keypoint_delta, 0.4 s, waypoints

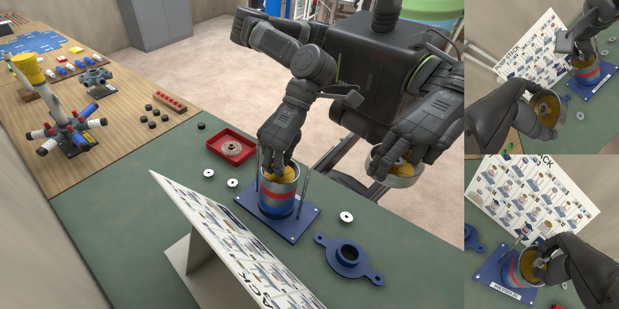R 91 421 398, 0 100 0, -69 0 -72, 18, tips 15 31 125, 24 64 125, 6 63 125, -10 42 56, -22 42 51. L 283 339 323, 0 100 0, 85 0 52, 84, tips 16 2 125, 24 -99 126, 6 -96 126, -10 -43 56, -22 -42 50. Camera 583, -3 69 72, 100 5 0

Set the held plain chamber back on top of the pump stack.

R500458500518500520482499481t500486500i499512500m500513500r500499506l500498504 L486498505487500493515500507t500471500i499510502m501519499r500500500l500500500
